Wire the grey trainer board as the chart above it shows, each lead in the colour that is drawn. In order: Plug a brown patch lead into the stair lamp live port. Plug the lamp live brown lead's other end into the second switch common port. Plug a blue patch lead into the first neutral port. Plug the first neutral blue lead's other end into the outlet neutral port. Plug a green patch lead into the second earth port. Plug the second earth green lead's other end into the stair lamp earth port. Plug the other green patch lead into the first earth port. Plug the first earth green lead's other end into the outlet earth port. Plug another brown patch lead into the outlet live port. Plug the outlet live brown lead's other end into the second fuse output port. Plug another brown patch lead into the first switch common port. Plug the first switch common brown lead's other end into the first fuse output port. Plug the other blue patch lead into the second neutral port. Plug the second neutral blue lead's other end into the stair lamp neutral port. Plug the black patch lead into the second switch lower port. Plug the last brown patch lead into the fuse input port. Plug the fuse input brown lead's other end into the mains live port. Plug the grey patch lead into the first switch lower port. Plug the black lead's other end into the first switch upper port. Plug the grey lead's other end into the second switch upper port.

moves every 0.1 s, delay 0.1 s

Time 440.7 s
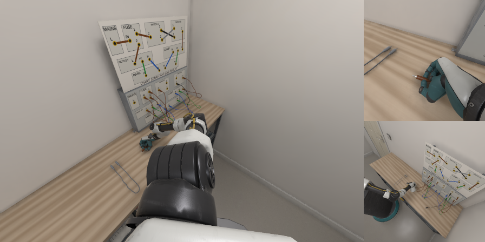C542 R435683375473585454414500551000t518536606i519556607m507544570r490540562l479540556e517591346 E416543

R499497499t501508496m500500497l500500498
Rm500500497r500501497l500500498
hold
Rm500500497r500501497l500501498
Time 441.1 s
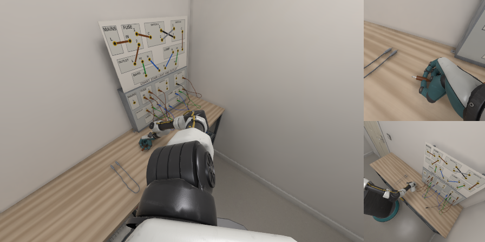C542 R435681375473585454414500551000t518535606i520556608m507544566r490540559l479540554e517589347 E416543

R499498498
R494495493499499499500
R486491486498497499500m500501499r499501499l500501499
R477485478496494496500
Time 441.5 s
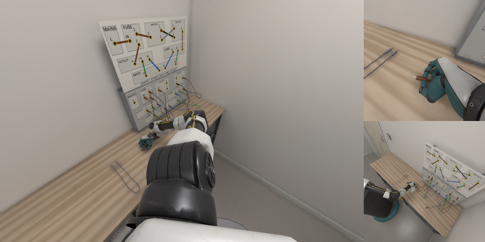C542 R434681374473584454414500551000t518535606i520556608m507544563r490541557l478541552e517589347 E416543

R471481473495492493500
R471479476495493489500
R475478484498496486500
R481478495501502482500
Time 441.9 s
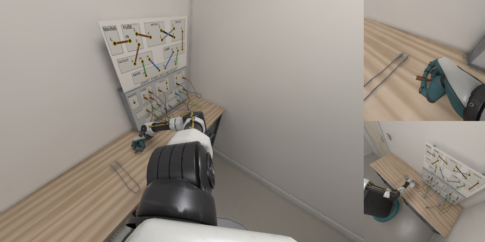C542 R425675365484583447410510542000t518535606i520556608m507545563r490542556l478541551e515591347 E416543

R486478505504507481500
R492478514506514481500t502510495i501490494r500501500
R496478521508518483500t502511494i501489493
R499477525510521485500t502509496i499491495
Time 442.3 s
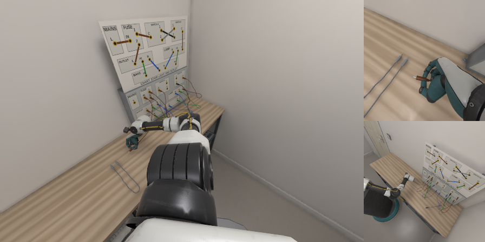C542 R420668367501586450418529549000t518535606i521556608m507545563r490542556l478541551e511593347 E416543

R500477527511522487500t502511494i497489494
R502477527511523490500t503513492i500488492
R503477527512524492500t503515491i501486491
R505476527512525494500t503516490i499485489
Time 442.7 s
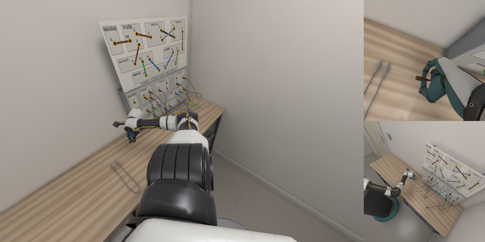C542 R420660377504592461441534573000t518535606i523555608m507545563r490543556l478541551e508592348 E416543

R506475527513525496500t503514492i502486491
R506475527513525498500t503516491i503485490
R507475526513524500500t503518489i504483488
R507475525513525501500
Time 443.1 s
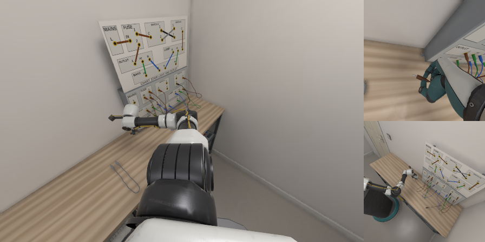C542 R422651389499597476470523593000t519536606i519556608m507545563r490543556l478541551e507590349 E416543

R508474524514524502500
R508474523514524504500t502517490i504484488
R509473522514523505500t502518489i504483487
R509472521515523507500t502515491i504485489r500501499l500501500
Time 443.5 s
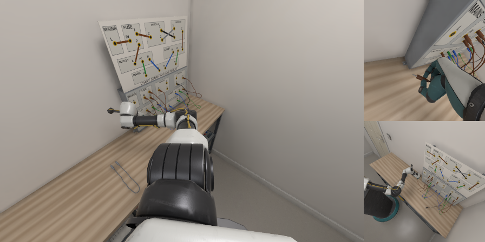C542 R425642399491599494501506600000t519536606i519556608m507545563r490543556l478541551e506589349 E416543

R509472520515522507500t501511495i502489493m500501499l500501499
R510472519516522508500t501507497i502492495
R510473518515522509500t501509496i501490494
R509474516515521510500t502511494i499489492
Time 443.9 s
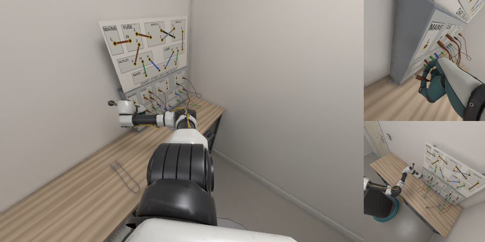C542 R428632408483597517530488595000t518535606i522556609m507546562r490544555l478542550e506589349 E416543

R509475515515519510500t501509495i500491494
R507478513514517510500i502491494m500499501l501500501
R504481511512515509500t501508496i502492495
R499487508508511506500
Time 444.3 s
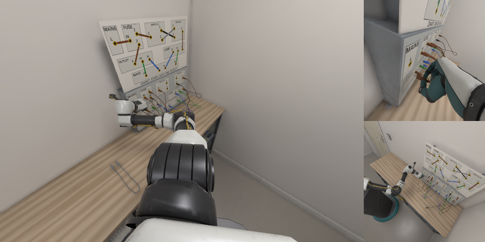C542 R431623415478589540555477580000t519535606i519556608m507546562r490544555l478542550e504592348 E416543

R494492505505507503500
R493496503
hold
R499499499501500500500
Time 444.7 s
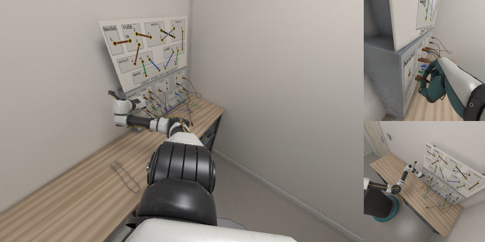C542 R429620419478584549565475572000t519535606i519556608m507545563r490544556l478542551e497598344 E416543

hold
hold
R501498499
hold
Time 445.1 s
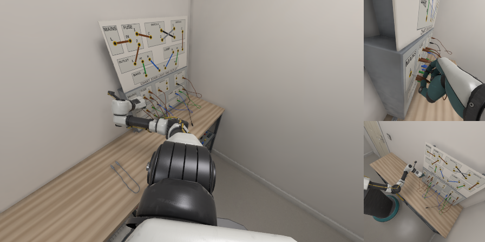C542 R429620419478584550565474571000t519535606i519556608m507545563r490544556l478542551e496598344 E416543

hold
R501498500499500499500
R502499501498499498500
R501499501
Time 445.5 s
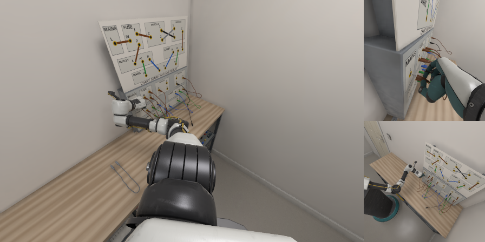C542 R429620419478584550565474572000t519535606i519556608m507545563r490544556l478542551e496598344 E416543

R499499501499499498500
R497499501
R496498502
R496496501
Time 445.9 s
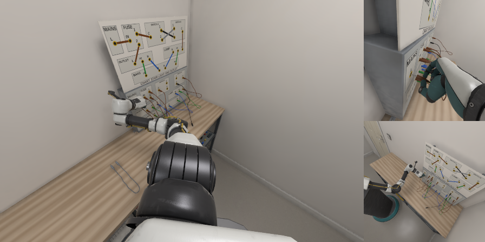C542 R429620420480586548564474573000t519535606i519556608m507545563r490544556l478542551e495598344 E416543

R497494500
R498493498
R498493499t501509496i501490494
R497494500t502511495i502488492
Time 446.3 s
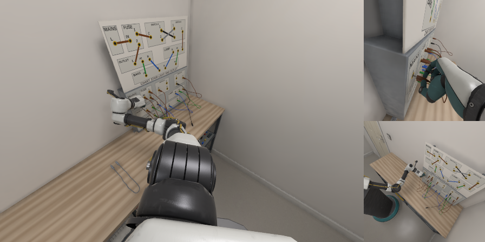C542 R428619420480586548563474573000t518535606i519556608m507545563r490544556l478542551e493599343 E416543

R497496500t502513493i502487491
R497497500t503515492i504485490
Rt503516490i504484488
Rt504518489i504482486
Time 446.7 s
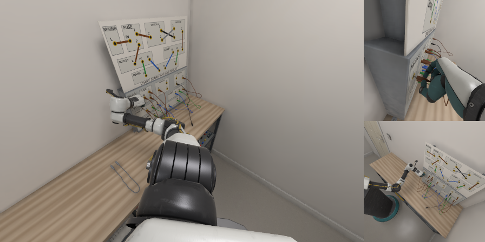C542 R427618421480586548563474573000t517535606i519556608m507545563r490544556l478542551e492599343 E416543

hold
Rt504520488i505481485
Rt504523485i505479482
R498497500i505478482
R497498501
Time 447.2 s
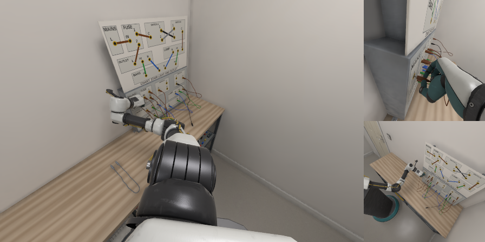C542 R427618421480586548563474573000t517536606i519556608m507545563r490544556l478542551e491599343 E416543

R496498501
R494498501
R493498502
R493498501
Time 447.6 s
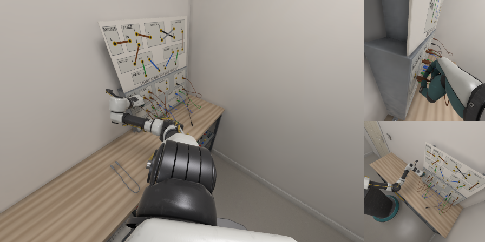C542 R426619421480586548564474573000t517536606i519556609m507545563r490544556l478542551e490599342 E416543

R494498501
R493497502
R493498503
R492497504
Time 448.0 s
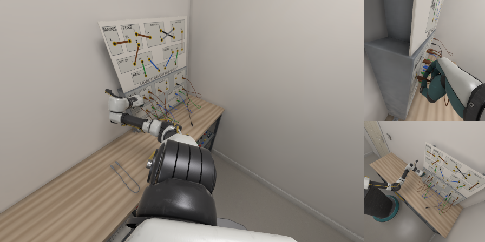C542 R425619422481586548564474573000t517536606i519556609m507545563r490544556l478542551e487600342 E416543

R492498504i506477480
Rt505522485i506478482
R493499502
hold
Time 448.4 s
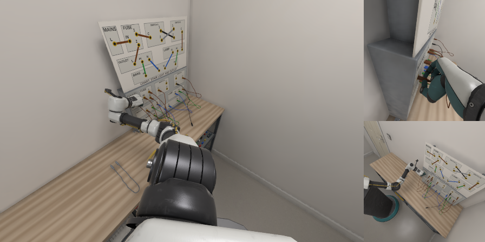C542 R424619423481586548564474572000t516537606i518556609m507545563r490544556l478542551e485600341 E416543

R495498501
hold
R496498500t503513492i503486491
R499498499500500500500t500501499i500498499
R501498499t500498500i500502500
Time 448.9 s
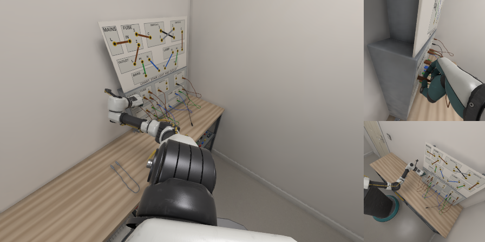C542 R424619423480586548564474572000t516537606i518556609m507545563r490544556l478542551e485600341 E416543

Rt500495502i499504500
R502495495t500491501i499510499m500499502r500499502l500499501
R506487488501501499500t501490502i499510499m500499506r500499504l500499503
R508484475t501496499i499506499m500500507r500499505l500499504
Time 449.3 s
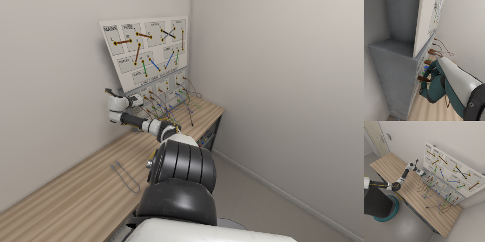C542 R425618422480586548564474573006t516532607i518561609m507545563r490543556l478542551e488600341 E416543

R504492458501502500500t502500500i500501500m500500506r500498507l501498506
R497506445500501502500t501502499m500500506
R490521440499501503500r500499502l500500503
R485533443498501504500t500501500r500500502l500500502
